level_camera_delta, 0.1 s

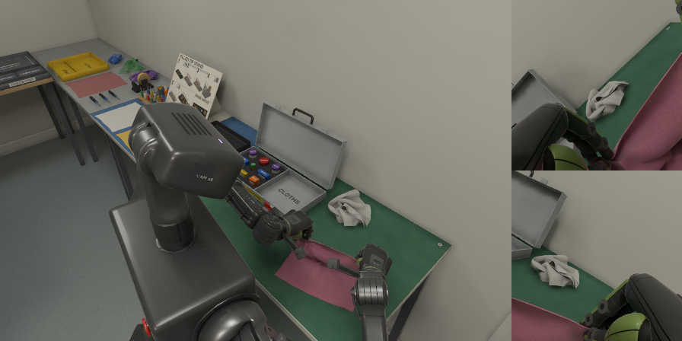R 288 826 611, -1 88 48, 54 -40 74, 0, tips 17 45 124, 27 51 126, 5 38 120, -10 43 56, -22 42 51. L 131 840 723, 16 94 29, -72 31 -62, 0, tips 17 -42 123, 26 -53 125, 7 -51 124, -10 -43 56, -22 -42 51. Base. Camera 937, -1 62 79, 100 2 0

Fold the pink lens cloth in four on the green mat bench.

R509497515492500499500t502529484i491482492m499495496r500499500l501499501 L510500517495500504500t501474487i494514493m498512493r500500500l501501501 B500500500
